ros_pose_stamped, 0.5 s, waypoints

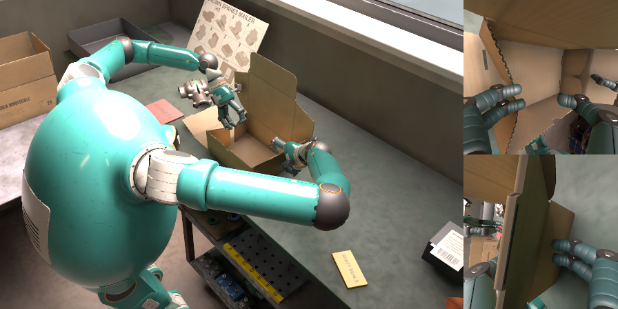R 492 -116 91, 17 77 -62, 25 -64 -72, 28, tips 0 -22 129, 12 23 131, -12 23 130. L 480 78 97, 5 -64 -77, -2 -77 64, 47, tips 0 32 130, 12 -34 132, -12 -29 130. Base. Camera -275 -849 982, 47 60 -64, 79 -62 0
right_pose: {position: {x: 0.4924, y: -0.1163, z: 0.0912}, orientation: {x: -0.896, y: -0.080, z: -0.134, w: 0.415}}
right_gripper: {position: 0.0278}
right_thumb: {thumb_x: 0.0000, thumb_y: -0.0220, thumb_z: 0.1285}
right_index: {index_x: 0.0115, index_y: 0.0230, index_z: 0.1309}
right_middle: {middle_x: -0.0115, middle_y: 0.0229, middle_z: 0.1303}
left_pose: {position: {x: 0.4798, y: 0.0776, z: 0.0970}, orientation: {x: 0.940, y: -0.001, z: 0.029, w: 0.339}}
left_gripper: {position: 0.0465}
left_thumb: {thumb_x: 0.0000, thumb_y: 0.0320, thumb_z: 0.1295}
left_index: {index_x: 0.0115, index_y: -0.0342, index_z: 0.1319}
left_middle: {middle_x: -0.0115, middle_y: -0.0290, middle_z: 0.1304}
base: {forward: 0.0000, left: 0.0000, turn_left: 0.000}

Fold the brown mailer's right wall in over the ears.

right_pose: {position: {x: 0.4965, y: -0.1146, z: 0.0686}, orientation: {x: -0.974, y: -0.037, z: -0.150, w: 0.166}}
right_gripper: {position: 0.0298}
right_thumb: {thumb_x: 0.0000, thumb_y: -0.0242, thumb_z: 0.1297}
right_index: {index_x: 0.0115, index_y: 0.0234, index_z: 0.1304}
right_middle: {middle_x: -0.0115, middle_y: 0.0229, middle_z: 0.1304}
left_pose: {position: {x: 0.4783, y: 0.0791, z: 0.0906}, orientation: {x: 0.940, y: 0.000, z: 0.025, w: 0.340}}
left_gripper: {position: 0.0522}
left_thumb: {thumb_x: 0.0000, thumb_y: 0.0317, thumb_z: 0.1298}
left_index: {index_x: 0.0115, index_y: -0.0345, index_z: 0.1321}
left_middle: {middle_x: -0.0115, middle_y: -0.0393, middle_z: 0.1323}
